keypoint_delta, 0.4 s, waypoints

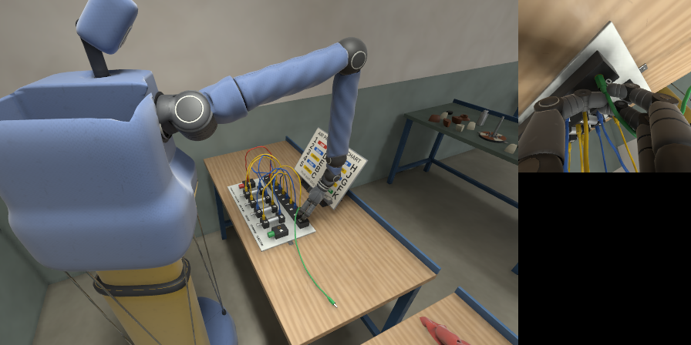R 189 923 954, -52 84 -14, -29 -33 -90, 0, tips 0 -7 156, 15 11 159, -15 0 157. Base. Camera 1847, -1 57 82, 100 2 0

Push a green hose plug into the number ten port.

R500505501506508526491491478t500479503i500515501m500522502 B500500500
